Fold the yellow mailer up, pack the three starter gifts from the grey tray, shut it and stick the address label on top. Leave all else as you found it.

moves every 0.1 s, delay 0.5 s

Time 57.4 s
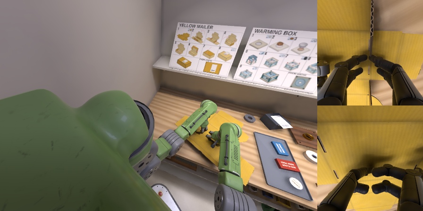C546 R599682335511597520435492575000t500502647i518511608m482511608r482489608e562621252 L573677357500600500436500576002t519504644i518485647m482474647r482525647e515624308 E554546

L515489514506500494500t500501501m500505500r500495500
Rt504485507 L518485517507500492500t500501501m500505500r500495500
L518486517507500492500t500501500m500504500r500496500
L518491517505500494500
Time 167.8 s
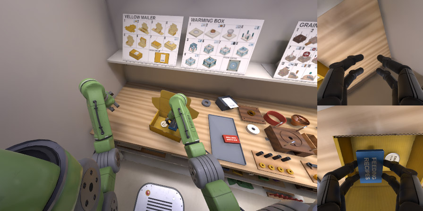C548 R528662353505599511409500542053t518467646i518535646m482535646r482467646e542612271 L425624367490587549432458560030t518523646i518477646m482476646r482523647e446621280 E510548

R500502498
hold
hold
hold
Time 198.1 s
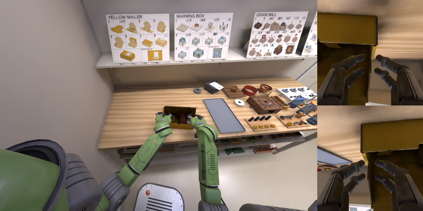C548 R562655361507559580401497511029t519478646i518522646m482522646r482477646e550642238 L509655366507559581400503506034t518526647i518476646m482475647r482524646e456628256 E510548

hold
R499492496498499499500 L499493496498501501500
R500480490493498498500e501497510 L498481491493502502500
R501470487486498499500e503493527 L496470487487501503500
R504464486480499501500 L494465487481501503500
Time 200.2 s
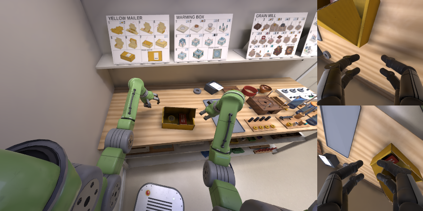C548 R576631356504588547425534443031t519477646i518524646m482524646r482477646e559627269 L490649393538589526413544477049t518533647i518467646m482467647r482533647e458609298 E510548

R496489500498478489500
R498494501499489495500
hold
L500500500
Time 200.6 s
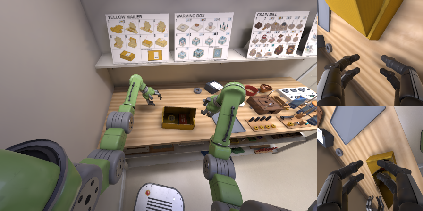C548 R574625357503589545464543417031t519477646i518524646m482524646r482477646e559623273 L495654403550585517424553461049t518533647i518467646m482467647r482533647e457601314 E510548

hold
R493499498501500500500 L502502497
R481500498502499500500e491502496 L507509495
R473501498502499500500 L510515494
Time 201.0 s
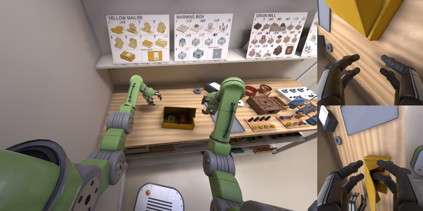C548 R573622358504590543492543410031t519477646i518524646m482524646r482477646e559620277 L495654404550585518425553461049t518533647i518467646m482467647r482533647e458601315 E510548

R470502499502499500500 L511516494
R466503501 L511516495500499500500
R460502502501500500500 L512516495
R455501503 L512516494
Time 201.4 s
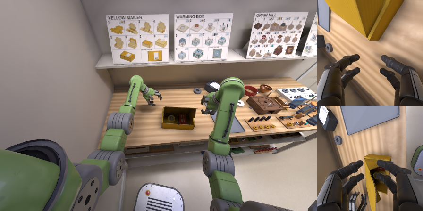C548 R571622358503590544492544411031t519477646i518524646m482524646r482477646e559620277 L496655403550585518424553461049t518533647i518467646m482467647r482533647e458601314 E510548

R452501503 L511515494
R452502504501499500500 L509513494501499500500
R454503504 L507510493
R459503504503500500500 L504507492
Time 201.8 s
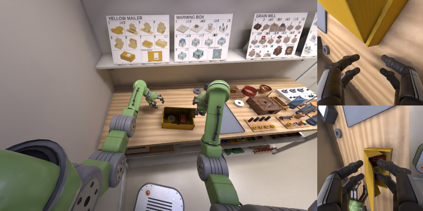C548 R557624358503589546493546412031t519477646i518524646m482524646r482477646e553623275 L501663402550585518425553461049t518533647i518467646m482467647r482533647e460605313 E510548

R466505505506500500500 L503507491
R477504504506500500500 L502505492
R490503501
R499500499 L501499498
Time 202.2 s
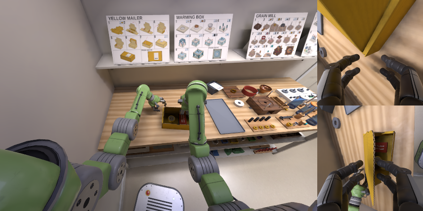C548 R537625361504588547494547412031t519477646i518524646m482524646r482477646e544623275 L505670400550585519425553460049t518533647i518467646m482467647r482533647e462608312 E510548

Re502495494
Re502495494
hold
hold
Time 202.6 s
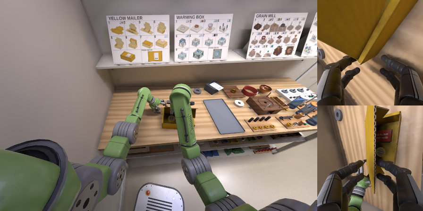C548 R524627363504585552494552415031t519477646i518524646m482524646r482477646e538625275 L506672397550585519425553460049t518533647i518467646m482467647r482533647e463611309 E510548

hold
Rt500504500i500495500m500495500r500505500
hold
Rt500504500
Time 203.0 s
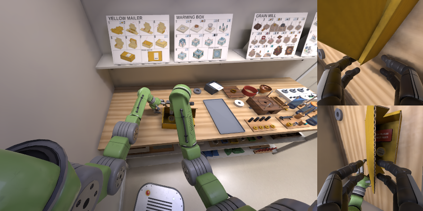C548 R524627363504585552494552415031t519477646i518524646m482524646r482477646e538625274 L506672397550585519425553460049t518533647i518467646m482467647r482533647e462611308 E510548

Rt500504500i500495500m500495500r500505500
Rt500504500i500495500m500495500r500505500
Rt500504500m500495500
Rt500504500i500495500m500495500r500505500
Rt500504500i500495500m500495500r500505500
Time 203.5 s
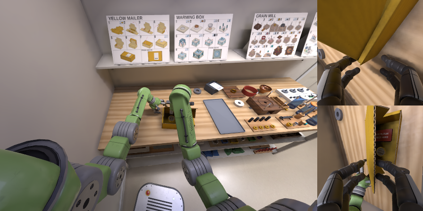C548 R524627363504585552494553415024t519480646i518520646m482520646r482481646e538625274 L506672397550585519425553460049t518533647i518467646m482467647r482533647e463611308 E510548

Rt500504500i500495500m500495500r500505500
Rt500504500i500495500m500495500r500505500
Rt500504500i500495500m500495500r500505500
Rt500504500i500495500m500495500r500505500
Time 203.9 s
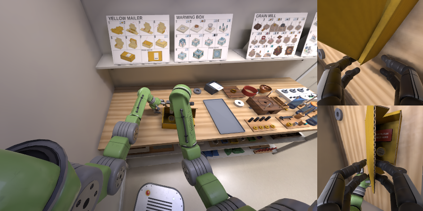C548 R524627363504585552494553415015t519485646i518515646m482515647r482485646e538625274 L506672397550585519425553460049t518533647i518467646m482467647r482533647e463611308 E510548

Rt500504500i500495500m500498500r500501500
Rt500501500i500498499m500497499r500503499
Rt500505497i500491495m500490495r500510495
Rt500510494i500484491m500483491r500518491
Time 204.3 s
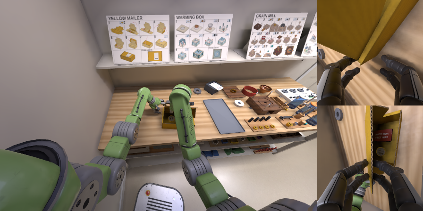C548 R524627363504585552494553415004t519490646i518510647m482509647r482491647e538625274 L506672397550585519425553460049t518533647i518467646m482467647r482533647e462611309 E510548

Rt500513493i500480489m500480489r500521489
Ri500481490
hold
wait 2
R499502496511500499500
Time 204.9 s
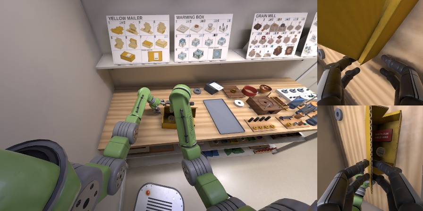C548 R524627363504585552494553415000t519492646i518507646m482507646r482493647e538625274 L506672397550585519425553460049t518533647i518467646m482467647r482533647e462611309 E510548

R499505493521500499500
R500507491526500498500
R500507492527500498500
R501507493527500498500
R501507493527500498500
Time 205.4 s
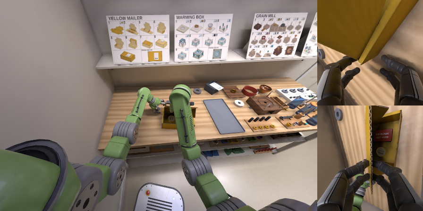C548 R524627363504584554494554416000t519493646i518507646m482507646r482493646e538625274 L506672397550585519425553460049t518533647i518467646m482467647r482533647e462611308 E510548

R501508494527500498500i500483492m500482492
R501509494527500498500
R501510494528500497500
R501510495528500497500
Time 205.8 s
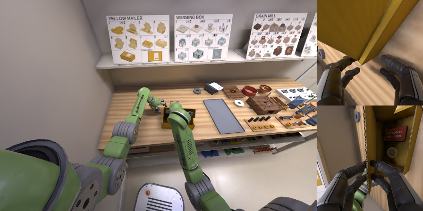C548 R524629361506559580495581441000t519492646i518506645m482506646r482493647e541638257 L506672397550585519425553460049t518533647i518467646m482467647r482533647e462611309 E510548

R499511495525499498500i500484493m500484492r500522488
R499512496523499498500
R498516498518499499500
R498520500513499499500
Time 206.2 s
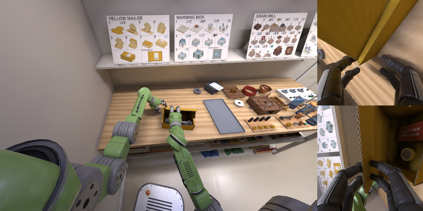C548 R524631360508525596498597475000t519491646i518505645m482506646r482492647e549646237 L506672397550585519425553460049t518533647i518467646m482467647r482533647e463611309 E510548

R498523503507499499500i500486494
R499524507i500488494m500487494
R499518508
hold
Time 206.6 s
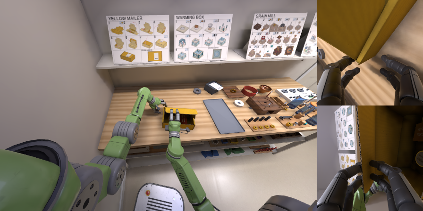C548 R524635358508492599501600508000t519491647i518505645m482505645r482491647e554648227 L506672397550585519425553460050t518533647i518466647m482467647r482533647e462611309 E510548

Ri500484492m500483492 Li500502500
hold
Rt500511495i500485493m500484492r500518491 Li500503499
Rt500504498i500494497m500493497r500508497
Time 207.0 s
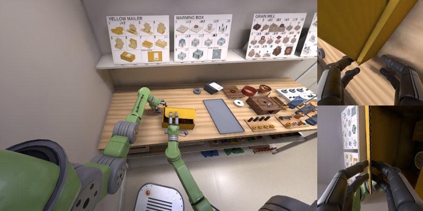C548 R524643360507483598502598517000t519492646i518505646m482505646r482492647e553649228 L506672398549585520425553460051t518533647i518466647m482467647r482533647e462611310 E510548

Rt500499500i500501500m500501500r500499500
Rt500499500 Li500503499
R500502501t500499500i500502500m500502500r500499500
Rt500499500i500502500m500502500r500499500
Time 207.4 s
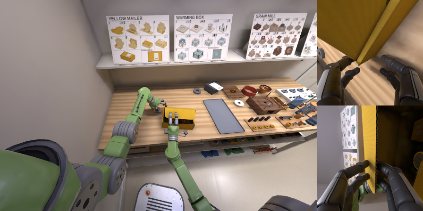C548 R524643360507482598502598518000t519493645i518507646m482507647r482492646e553649229 L506672398550585520425553460051t518533647i518466647m482467647r482533647e462611310 E510548

Rt500496500i500505500m500505500r500496500
Rt500489500i500512500m500512500r500490499 Li500503500
Rt499482500i500516500m500517500r500484499
Rt499476499i500519500m500519500r500478498 Li500504500
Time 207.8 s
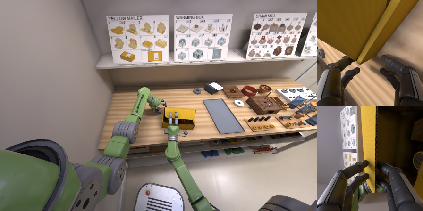C548 R524644360507483598502599517002t519490646i518508647m482508647r482489647e553649229 L506672398550585520425553460050t518533647i518466646m482467647r482533647e462611309 E510548

Rt499476498i500517500m500517500r500478498
Rt500487499r500483498
Rt500501501
R501496498496500501500t501508502r500501501
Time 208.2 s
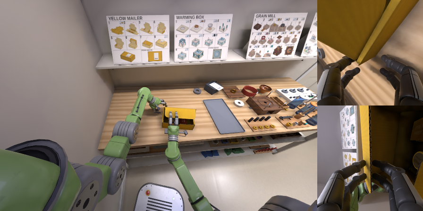C548 R524644360507483598502599517018t519481646i518515646m482515647r482481647e553649228 L506672397550585520425553460051t518533647i518466647m482467647r482533647e462611309 E510548

R501492496490501501500t500508501r500508501 Li500501500
R500490494487500501500t500505501r500509502
R499489494486500501500t500502500r500507501
R500488497484500501500 Li500500499
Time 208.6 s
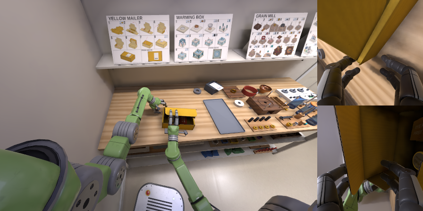C548 R524644360507483598502599517061t518457645i518533647m482534647r482457645e553649229 L506672397550585519425553460048t518533647i518468647m482467647r482533647e463611309 E510548

R500488500482500501500
R499489502481500502500
R499490503481500502500 Li500499500
R499489503481499501500
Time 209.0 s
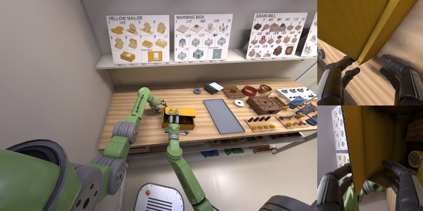C548 R524642359507497600500600503054t518465647i518535646m482535647r482462646e554648227 L506672397550585519425553460048t518533647i518468647m482467647r482533647e462611309 E510548

R499487503480499501500
R499487503480500502500
R500487503480500502500
R500485500478500502500
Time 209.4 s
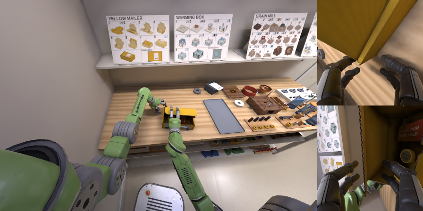C548 R524638359508523597498597477054t518466647i518535646m482535647r482465646e552647231 L506672397550585519425553460049t518533647i518468646m482467647r482533647e462611309 E510548

R500482496474500502500
R499480493472500502500
R500479493472500501500
R501480499472500501500
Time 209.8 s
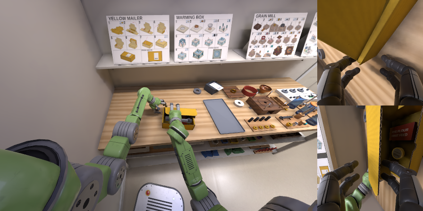C548 R524634361506549587496587451054t518466647i518535646m482535647r482465646e546644244 L506672397550585519425553460049t518533647i518468646m482467647r482533647e462611309 E510548

R502480506472501502500
R502482510475501502500
R502485512478500501500
R502489512480500501500
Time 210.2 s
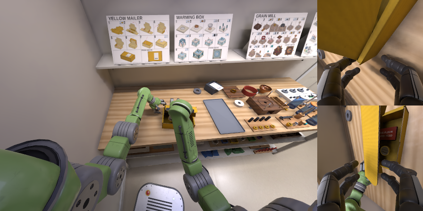C548 R523627358504577564494564423054t518466647i518535646m482535647r482465646e540634263 L506672397550585519425553460049t518533647i518468646m482467647r482533647e463611309 E510548

R502495519485500501500
R502503527491500501500
R502505522495500501500
R502503511
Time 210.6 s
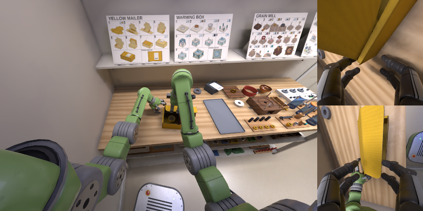C548 R524620361502595531493531405054t518466647i518535646m482535647r482465646e538610280 L506672397550585519425553460049t518533647i518468646m482467647r482533647e463611308 E510548

hold
hold
hold
hold
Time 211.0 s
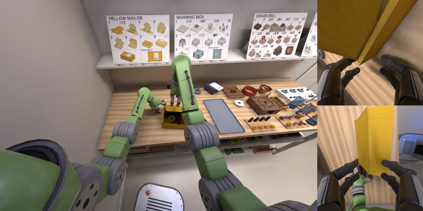C548 R525618370501599511493511401054t518466647i518535646m482535647r482465646e538591294 L506672397550585519425553460049t518533647i518468646m482467647r482533647e463611308 E510548

Li500499501
hold
hold
hold
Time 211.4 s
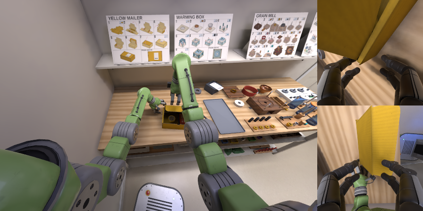C548 R525619371501599510493510401054t518466647i518535646m482535647r482465646e538590297 L506672397550585519425553460049t518533647i518468646m482467647r482533647e462611308 E510548

R501500498
hold
hold
R500499499
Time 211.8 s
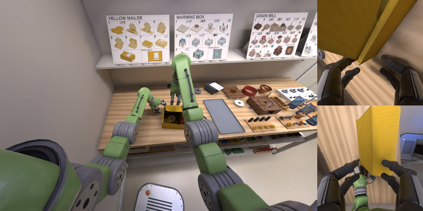C548 R525619371501599510493510401054t518466647i518535646m482535647r482465646e538591296 L506672397550585519425553460050t518533647i518467647m482467647r482533647e463611308 E510548

R500505495502500500500
R500517486507501499500e501527480
R500525480508502499500e502535472 Le500500502
R500524482505501500500e503526477
R500520486e502515484
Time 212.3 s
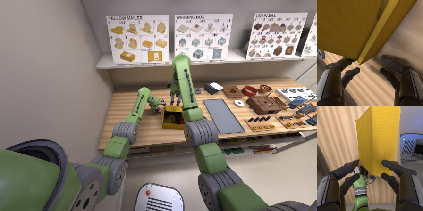C548 R525619372501599510493510401054t518466647i518535646m482535647r482465646e538591297 L506672397550585519425553460050t518533647i518467647m482467647r482533647e462611308 E510548

R500521488500500500500
R500521488501500500500m500501500
R499521487
R499520487502500499500
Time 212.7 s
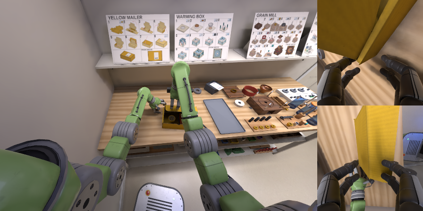C548 R525625367502598518491518402054t518466647i518535646m482535647r482465646e538599289 L506672396550585519425553460050t518533647i518467647m482467647r482533647e463611308 E510548

R499520489504500499500
R500522493506500499500
R501523499508500499500
R501521506509500499500
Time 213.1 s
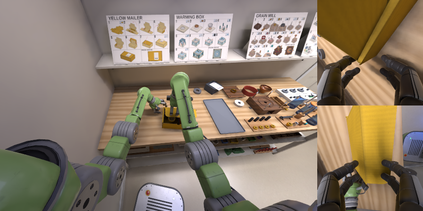C548 R525634363501598520491520402054t518466647i518535646m482535647r482465646e539607282 L506672397550585519425553460050t518533647i518466647m482467647r482533647e463611309 E510548

R502518512508500499500m500499500
R502515516506500500500 Li500501499
R502512516504500500500m500497499
R501512512501500500500m500496499 Li500502499
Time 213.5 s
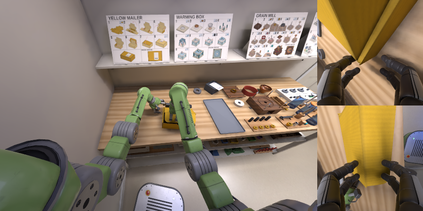C548 R524643359502597525492526404054t518466647i518535646m482535647r482465646e540616276 L506672397550585519425553460050t518533647i518466647m482467647r482533647e462611309 E510548

R501515506498500500500i500497500
R501514502494500501500m500496500
R501511499489501501500i500496500
R501508498488501501500i500497500m500497500 Li500503500
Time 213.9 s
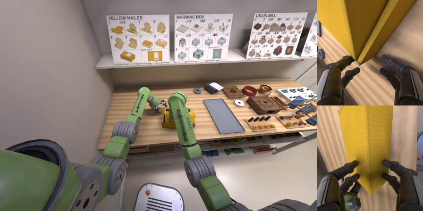C548 R525650364503594535492535407056t518466647i518537646m482538647r482465646e540623273 L506672397550585519425553460051t518533647i518466647m482467647r482533647e463611309 E510548

R501506499492500501500t500504499i500493499m500492499r500507499
Rt500506499i500489498m500489499r500511499
hold
Rt500504500r500510499 Li500504500
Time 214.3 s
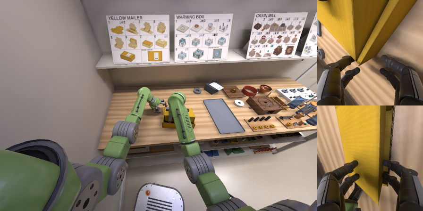C548 R525656367503595532492532406057t518465647i518537647m482537646r482464646e540623276 L506672397550585519425553460051t518533647i518466647m482467647r482533647e463611309 E510548

Ri500491499 Li500504499
Ri500492499m500492499r500509500
Rt500502500i500495499m500495499r500506500
Rt500501500i500497499m500497499r500505500
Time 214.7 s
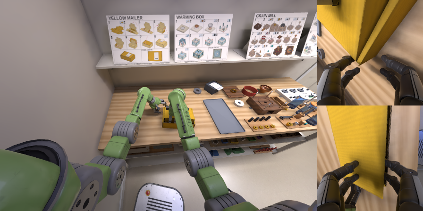C548 R525657366502597522491522403055t518467646i518538647m482538647r482464646e540620280 L506672397550585519425553460051t518533647i518466647m482467647r482533647e463611309 E510548

R500503493496500500500t500501500i500498500m500498500r500503500
R500501483494500500500t500501500i500499500m500499500r500501500
R500502479491499500500t500501500i500499500m500499500r500501500
R500505485486499501500t500502500i500499500m500499500 Li500500501
